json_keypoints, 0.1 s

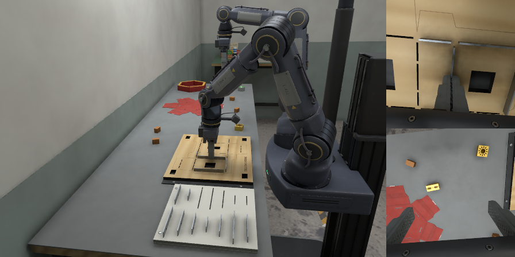R 373 -362 276, 0 0 -100, 0 100 0, 110. L 389 100 15, 0 1 -100, -1 100 1, 2. Base. Camera 282 1065 512, 16 -91 -37, -99 -17 -3
{"right": {"points": [373.2, -361.8, 396.1, 373.0, -426.8, 276.1, 373.0, -296.8, 276.1]}, "left": {"points": [388.2, 99.2, 134.9, 388.5, 111.0, 15.0, 388.7, 89.0, 14.8]}, "base": [0.0, 0.0, 0.000]}

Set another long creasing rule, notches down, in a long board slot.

{"right": {"points": [373.4, -361.7, 396.1, 373.3, -426.9, 276.2, 373.3, -296.9, 276.0]}, "left": {"points": [388.1, 99.4, 133.4, 388.4, 115.6, 13.5, 388.7, 84.7, 13.3]}, "base": [0.0, 0.1, 0.000]}
